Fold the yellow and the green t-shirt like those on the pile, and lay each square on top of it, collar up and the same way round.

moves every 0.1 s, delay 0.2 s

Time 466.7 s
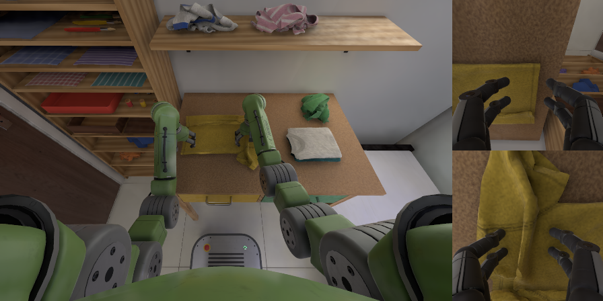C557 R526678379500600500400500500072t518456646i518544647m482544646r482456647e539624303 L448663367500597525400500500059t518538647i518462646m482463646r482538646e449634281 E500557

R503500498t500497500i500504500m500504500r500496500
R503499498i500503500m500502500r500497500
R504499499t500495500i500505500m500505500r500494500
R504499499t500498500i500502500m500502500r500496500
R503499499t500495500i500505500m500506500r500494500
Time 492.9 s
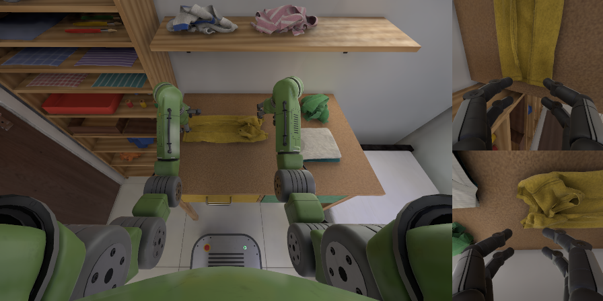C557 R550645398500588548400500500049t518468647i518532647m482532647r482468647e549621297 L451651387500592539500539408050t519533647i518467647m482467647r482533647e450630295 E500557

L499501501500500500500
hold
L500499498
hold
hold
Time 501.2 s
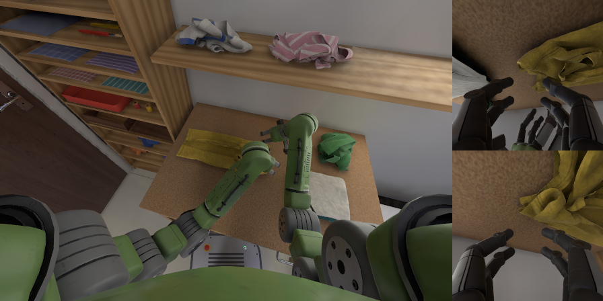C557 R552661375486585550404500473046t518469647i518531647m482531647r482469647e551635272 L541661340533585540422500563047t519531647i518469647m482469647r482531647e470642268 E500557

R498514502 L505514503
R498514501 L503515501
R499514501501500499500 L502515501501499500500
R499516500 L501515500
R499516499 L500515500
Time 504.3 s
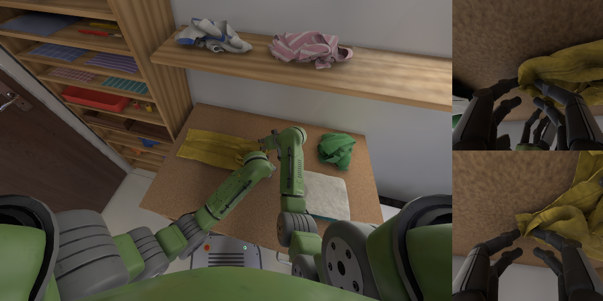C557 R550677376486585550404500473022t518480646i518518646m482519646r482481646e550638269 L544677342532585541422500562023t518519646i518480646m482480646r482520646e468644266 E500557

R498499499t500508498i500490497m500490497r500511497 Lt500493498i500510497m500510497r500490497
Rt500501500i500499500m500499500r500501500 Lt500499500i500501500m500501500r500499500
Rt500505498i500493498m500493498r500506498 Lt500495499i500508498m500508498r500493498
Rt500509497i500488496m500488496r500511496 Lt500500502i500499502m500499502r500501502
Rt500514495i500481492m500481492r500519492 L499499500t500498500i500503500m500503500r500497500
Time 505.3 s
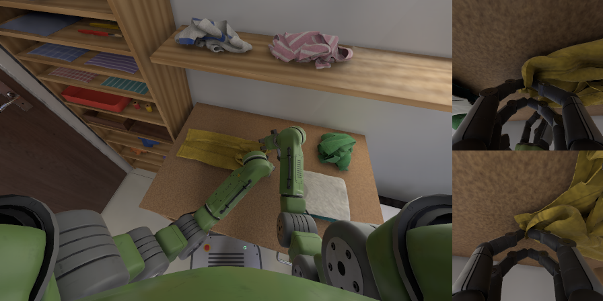C557 R550677376486585550404500473002t518490644i518507644m482506643r482494643e550639269 L543677342532585541422500562001t518510644i518493643m482494643r482506643e468644266 E500557

Rt500510496i500487494m500489495r500511495 L499500500t500492497i500512495m500510496r500490496
Rt500514493i500481490m500483492r500517492 L498500500t500486494i500520490m500518491r500482491
R499499499t500516492i500477488m500480490r500520490 Lt500483492i500523487m500522488r500478488
R498499499t501521489i500471483m500474485r500526485 L498499500t500479489i500528483m500527484r500474484
Rt501522488i500470482m500473483r500527484 Lt500478488i500529482m500528483r500473483
Ri500470481r500527483 Li500530481
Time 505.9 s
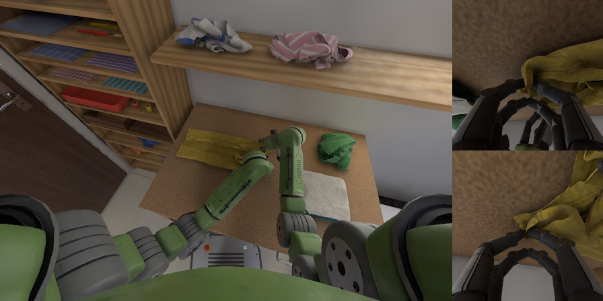C557 R550677376486585550404500473001t518490645i518507644m482505643r482495643e550639269 L543677343532585541422500562000t518509645i518493644m482495643r482505643e468644266 E500557

Lm500528482r500472482
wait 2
R497489499502499501500 L497489500501501499500
R495478499504498501500 L495478500
R494472499505498501500 L493473500502501499500
R492473500505498502500 L491473500502501498500
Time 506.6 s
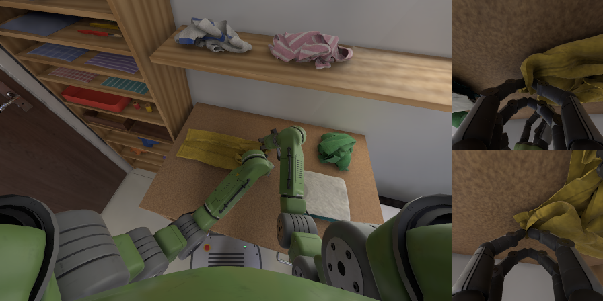C557 R548672376485584553404500472001t518491645i518507644m482505643r482495643e550638268 L542673343534585541422500563000t519509645i518493644m482495643r482505643e468644266 E500557

R490473501505498502500 L490474501
R489475501505498501500 L489475502501501499500
R487475502505498502500 L487476503502502499500
R485476503504498502500 L485476502
R484476503504498501500 L483476503501501499500
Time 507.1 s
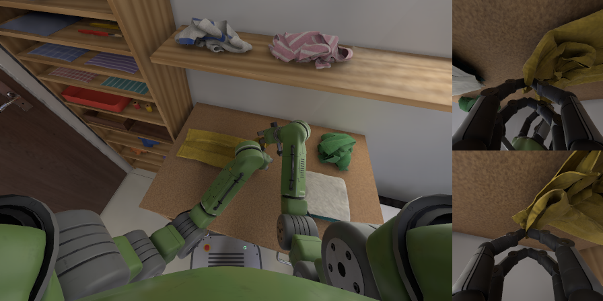C557 R543659377480578559405500468000t518491645i518507644m482505643r482495643e549637268 L537659344537582543424500565000t519509645i518493644m482495643r482505643e467643267 E500557

R483477503504498501500 L482477503501501499500
R482478503504499502500 L481479504501501499500
R480479504504499502500 L480479504
R479480504504498502500 L479481504501500499500
R478481505504498501500 L478482504
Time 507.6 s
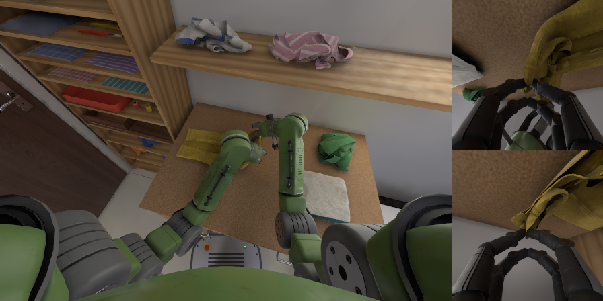C557 R534647379477573564406500466000t518491645i518507644m482505643r482495643e548635270 L528647346539581544425500566000t519509645i518493644m482495643r482505643e465641269 E500557

R477483505503499501500 L476483505501501500500
R475484505503499501500 L475484505501501500500
R475486506503499501500 L474486505
R474487506503499501500 L474487506
R473488506 L473489506500500499500e494499505
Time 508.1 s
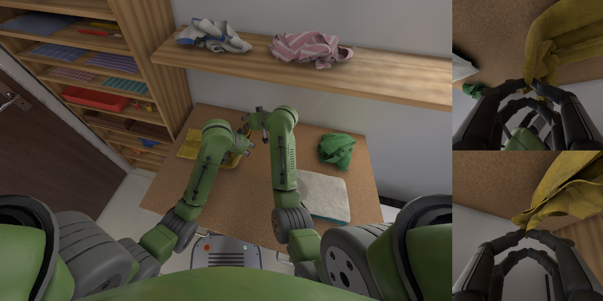C557 R522638383474569568407500464000t518491645i518507644m482505643r482495643e545633273 L515639349540580545425500567000t519509645i518493644m482495643r482505643e461639270 E500557

R473489506502499501500 L473490506e493499505
R472492506502500501500 L472491506e493498505
R474493506502500501500 L474493506e493498505
R483496503 L483497503
hold
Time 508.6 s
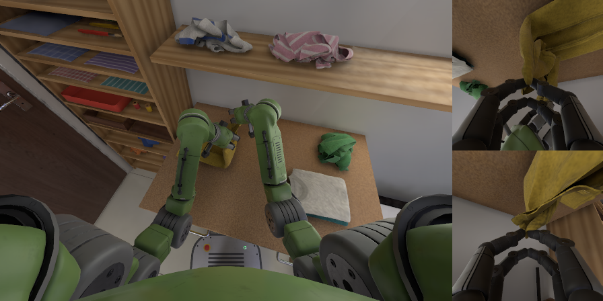C557 R508634386473566570407500463000t518491645i518507644m482505643r482495643e541631278 L501634353541579545426501567000t519509645i518493644m482495643r482505643e458638272 E500557

hold
hold
hold
hold
R501500499 L501500499
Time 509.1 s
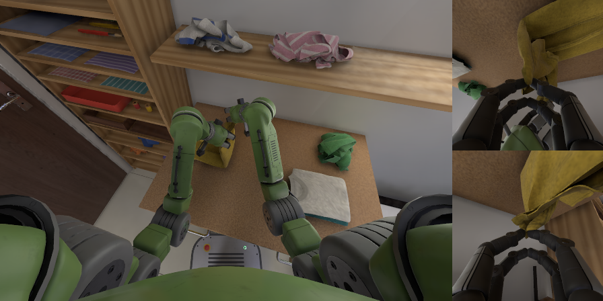C557 R506633387473566570407500463000t518491645i518507644m482505643r482495643e540631279 L499634353541579545425501567000t519509645i518493644m482495643r482505643e457638273 E500557

hold
hold
hold
L500499499
hold
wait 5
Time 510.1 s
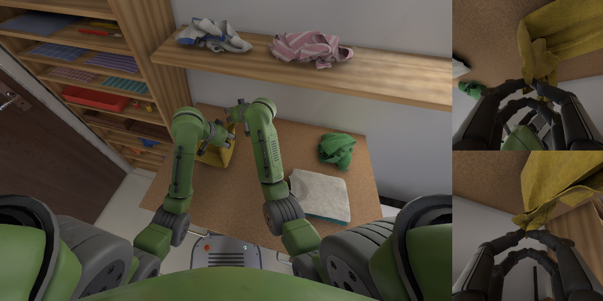C557 R507633387473566570407500463000t518491645i518507644m482505643r482495643e541631278 L500634353541579545425501567000t519509645i518493644m482495643r482505643e457638273 E500557

R488498502 L488498502
R476498506 L476497505
R471498508 L470498506500499501500
R471499508 L470500506
R471501507 L471502506
R472503507500501500500 L472503505499499501500
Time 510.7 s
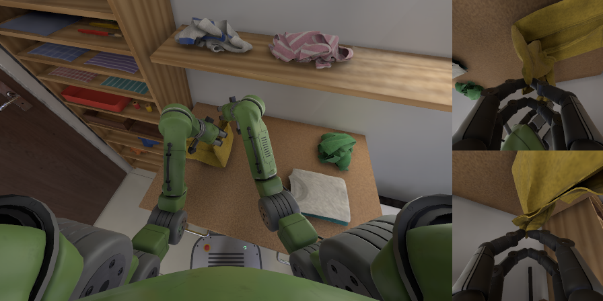C557 R496633390473566570407500463000t518491645i518507644m482505643r482495643e536629283 L489633356540580545425500566000t519509645i518493644m482495643r482505643e454638273 E500557

R473504507 L473505505
R474505507499501500500 L473506506499498501500
R474507507499501500500 L473508506499498502500
R474508507499501500500 L474509505499498502500
R475511507498501499500 L475511505499499502500
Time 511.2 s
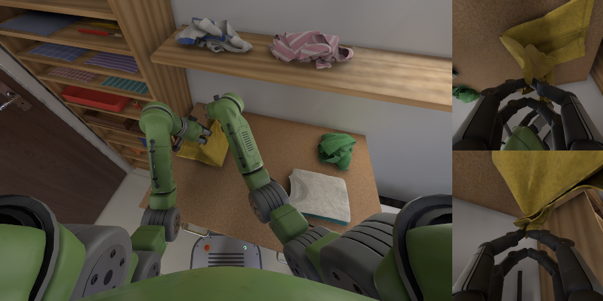C557 R480637395474568569406500465000t518491645i518507644m482505643r482495643e529626288 L473637360538581545423500564000t519509645i518493644m482495643r482505643e450637274 E500557

R476512507498502499500 L476512505499498502500
R478513507498502499500 L477513504498498502500
R479514506498502500500 L478514504498498501500
R480515505498501500500 L480515505498498502500
R480516505497501499500 L481518504498498502500
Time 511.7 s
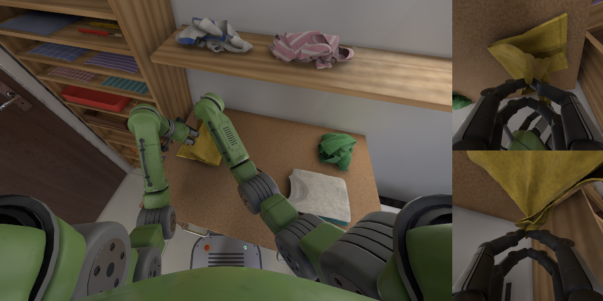C557 R469643399478571567405500468000t518491645i518507644m482505643r482495643e521621293 L461644362535583543422500562000t519509645i518493644m482495643r482505643e447638274 E500557

R482517505497502499500 L483518504498498502500
R483518504497502499500 L483519504498498502500
R485520504497502499500 L485520503498497502500
R486520504496502499500 L486520503498497502500
R488521503496502499500 L488521503498498502500
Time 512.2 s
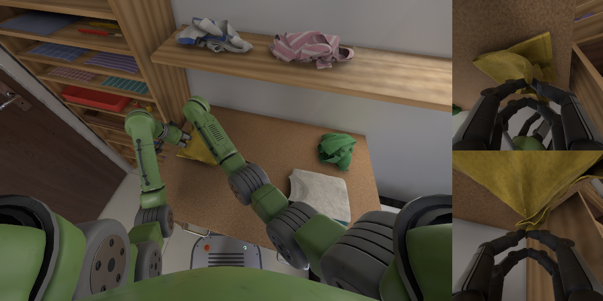C557 R459654402481575563404501471000t518491645i518507644m482505643r482495643e514616299 L451654365531586541420501559000t519509645i518493644m482495643r482505643e445640274 E500557

R490521503496503500500 L490522502498498503500
R491523502496503500500 L491522501498497503500
R493522502496502499500 L493522501498497502500
R495523501496502499500 L495523501498498502500
R496521501496502499500 L496522501498498502500
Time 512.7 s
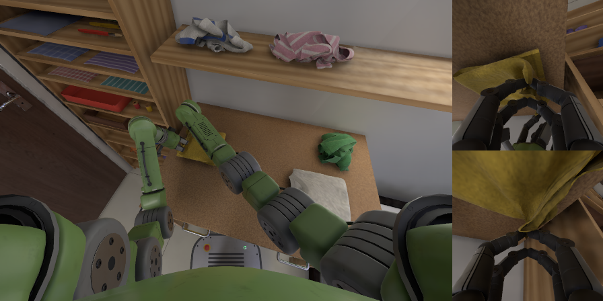C557 R453666404486580558403500475000t518491645i518507644m482505643r482495643e508609305 L446666366526589538417500556000t519509645i518493644m482495643r482505643e444642273 E500557

R498513499 L498514500
hold
hold
hold
R502499499
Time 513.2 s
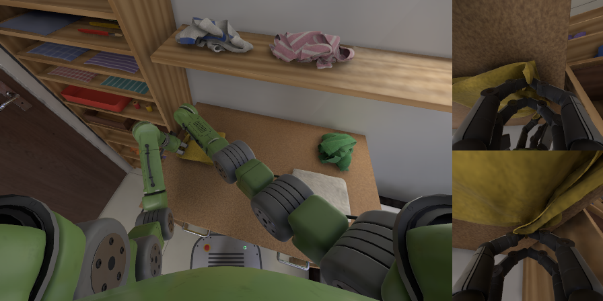C557 R452672404488582555403501477000t518491645i518507644m482505643r482495643e505604308 L444673367524590537416500555000t519509645i518493644m482495643r482505643e445643273 E500557

hold
hold
R499499499500497500500 L498499500500498500500
R497498499500493501500 L495499501500496500500
R496498500500491501500 L494499501500495500500
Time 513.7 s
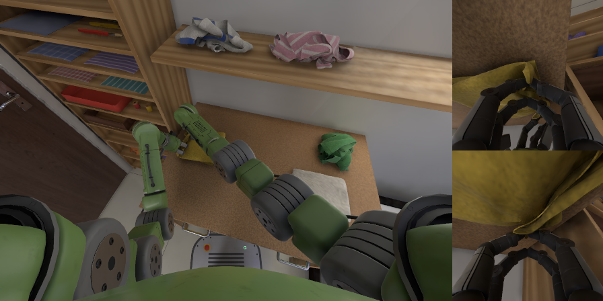C557 R452672404487583555403501476000t518491645i518507644m482505643r482495643e505603309 L444673367524590537416500554000t519509645i518493644m482495643r482505643e445643273 E500557

R496499500500491500500 L494499501500495501500
R496499500500491500500 L494499501500495501500
R495499500500491500500t500522488 L494499501500496500500i500529482m500527483r500473483
R496499498500493500500t500517492i500477488m500480489r500520489 L495499501500497500500t500484492i500522488m500520489r500480489
R496497498501494501500t500504498i500494497m500497498r500503498 L495499500500497500500t500496498i500506497m500504498r500496498
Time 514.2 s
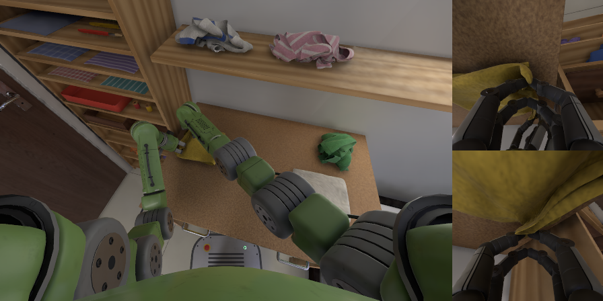C557 R448672405478583552408500460000t519491645i518507644m482505643r482495643e505602310 L440673368520590539411500546000t518509645i518493644m482495644r482505643e444643273 E500557

R497499496500495501500t500493501i500508502m500511503r500489503 L495499500t500508501i500490502m500489502r500512502
R497498497500495500500t500494501m500509503r500491503 L495498500500498500500t500506502i500491503m500491503r500509503
R496497496500495500500t500489502i500514502m500513503r500487503 L495498500500497500500t500512502i500485503m500487503r500513503
R497498496500496500500t500490501i500511501m500510501r500490501 L496499500i500489501m500489501r500511501
Rt500494500i500507500 L498499500t500506500i500493500r500508500
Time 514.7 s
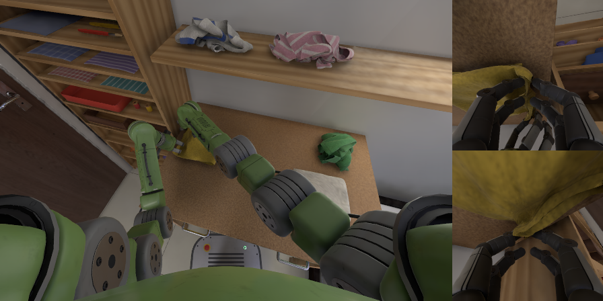C557 R446672404473582550413500452016t519483646i518516646m482514646r482485646e506601311 L437672369519590539409501542017t518517647i518484647m482485646r482515646e443642274 E500557

R500496498t500500499i500501500m500503500r500498500 L498498499t500500499i500499500m500498500r500502500
R500487497502500502500t500499500i500501500m500503500r500498500 L492493497t500502500i500498500m500497500r500503500
R500476496504500503500t500497500i500503500m500504500r500496500 L485488493500499500500i500498500m500497500r500503500
R505471494504501502500 L485483488500494501500t500504500i500497500m500496500r500504500
R509469493502503501500 L488480483500489501500t500502500
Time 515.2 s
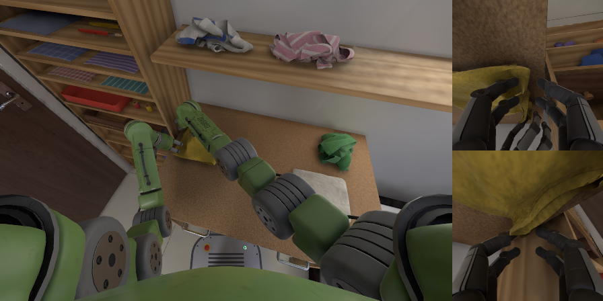C557 R445667403470581551413500450030t519477646i518523647m482523647r482478647e507605308 L433670368518590540409501541031t518523647i518477647m482477646r482523646e442642274 E500557

R515471491501504500500t500497500i500503500m500503500r500497500 L491477480500487500500t500503500i500497500m500496500r500503500e501502491
R521472489500504500500i500503500m500503500r500497500 L492474480500487500500e501502493
R526475487500504500500t500496500i500504500m500504500r500496500e513515488 L492475481500486500500t500504500i500496500m500496500r500504500
R527477487500504500500t500498500 L493476482500486500500t500502500m500498500r500502500
R527482486499504500500t500497500i500503500m500503500r500497500 L494480483499487500500t500503500i500497500m500497500r500503500
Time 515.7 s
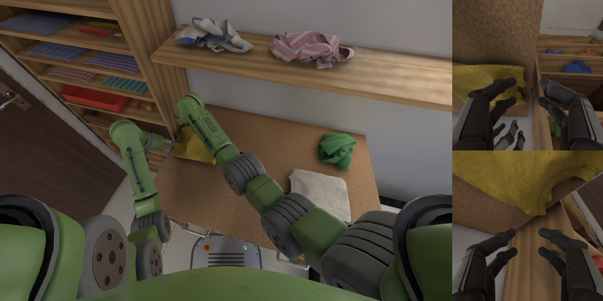C557 R453652399473579555411500455039t519472646i518527647m482527647r482473647e513613301 L427658359509590543402500519039t518528647i518473647m482472647r482528647e443642269 E500557

R527485487499503499500i500503500m500503500r500497500 L495483484499488500500i500498500
R527487488499503499500t500498500i500502500r500498500 L496485485499489500500i500498500r500502500
R527488489 L496486486499489500500t500501500m500499500r500502500
R528489489499502500500i500501500 L497487487499489500500
R529490489498503499500t500499500m500501500r500499500 L498487487498490500500t500501500i500499500m500499500
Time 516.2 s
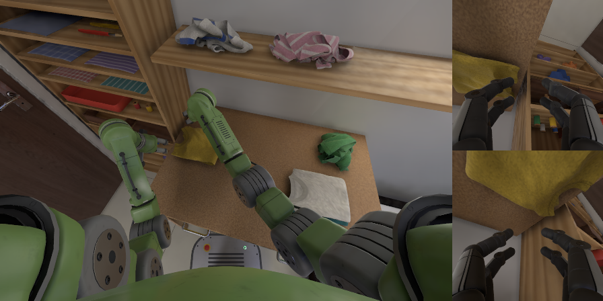C557 R467644392476580555408500460046t519469646i518531647m482531647r482469647e520618295 L423650351499590543400500497046t518531647i518469647m482469647r482531647e444640266 E500557

R530491489498503499500 L499488487498490500500
R531491489i500501500r500499500 L499489487499490500500t500501500m500499500r500501500
R533492490499502499500 L500490488499490500500
R534493490499503499500t500499500i500501500m500501500r500499500 L500491488499490500500t500501500i500499500m500499500
R535495490498503500500 L501492489499489500500
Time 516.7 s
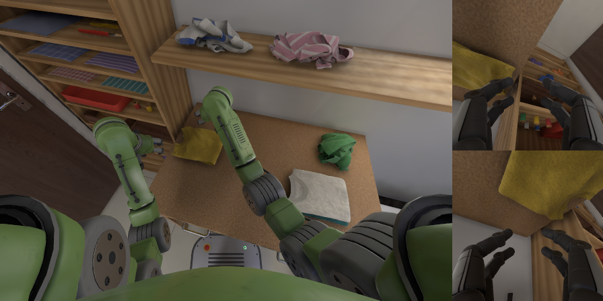C557 R482640387479581555407500463048t519468646i518532647m482532647r482468647e528621290 L422644344492591541402501479048t518532647i518469647m482468647r482532647e445637264 E500557

R535496489498502500500i500501500m500501500r500499500 L502493490499489500500t500501500i500499500m500499500r500501500
R536497489499502499500 L503495491498490500500
R535498490499502499500 L503497492498491500500
R523499494 L502498494499494500500
hold
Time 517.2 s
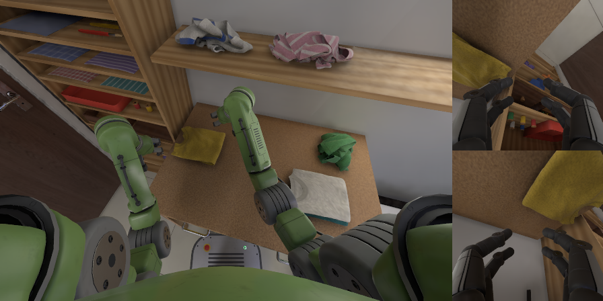C557 R500638382481582554406500467049t519467646i518533647m482533647r482467647e535623284 L422641340484592536408500461049t518533647i518468647m482467647r482533647e446634261 E500557

R501500499
hold
R499500500 L501500500500499499500
R494505502501499500500 L506500503499496497500
R489511504501497501500 L510501507498493494500
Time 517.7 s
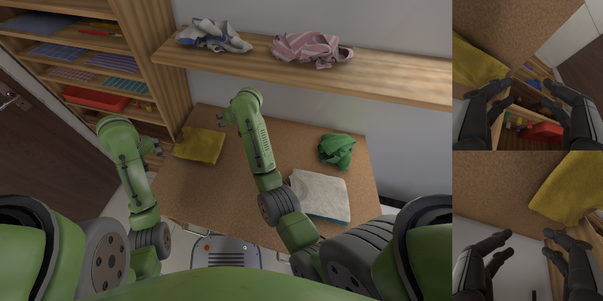C557 R502638381482582554405500467049t519467646i518533647m482533647r482467647e536623284 L423641339484592535409500458049t518533647i518468647m482467647r482533647e447634261 E500557

R487514506501496501500 L512503509498492493500
R486513507502496501500 L512504509498492492500
R486514506502496501500 L511505509498492492500
R486513506502495501500 L511505508498491492500
R485512506502495501500 L511505508498491492500
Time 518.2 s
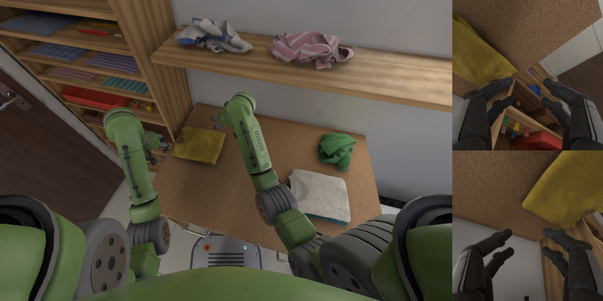C557 R495645385478581554408500462049t519467646i518533647m482533647r482467647e535625285 L428643344491595529417509446049t518533647i518468647m482467647r482533647e446629264 E500557

R485512506502496501500 L511506508498491492500
R485511506502496501500 L511507508498492493500
R485511506502496501500 L510507508498492493500t500499500r500499500
R485511506502496501500 L510507507498491492500
R485511506502495501500 L510508506498491492500
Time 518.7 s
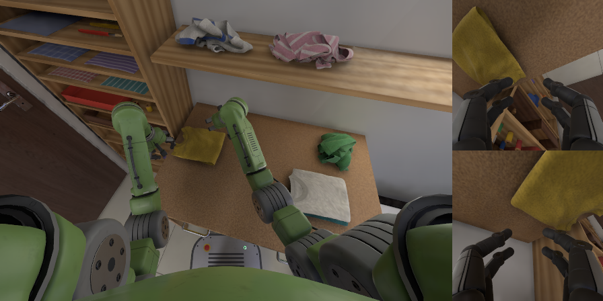C557 R486652389472579554411500454049t519467646i518533647m482533647r482467647e532626287 L434647349501597524430518431049t518532647i518468647m482467647r482533647e446626268 E500557

R484510506502495501500 L510508507499491492500
R484510506502496501500 L509508507499491492500
R484510506502496501500 L508509507498491492500
R484509507501495501500 L508509506497492494500
R483508507499493500500e497499506 L509510507497492497500e502488502
